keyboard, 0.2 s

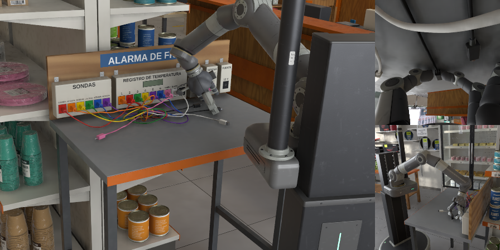R 140 679 1930, 50 86 9, -9 -5 100, 16, tips 0 -21 158, 30 126 155, 0 18 160, -30 125 157. Camera 687, 2 36 93, 100 -4 0

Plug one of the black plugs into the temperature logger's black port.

> x8 thumb 0 2 0 middle 0 -3 0
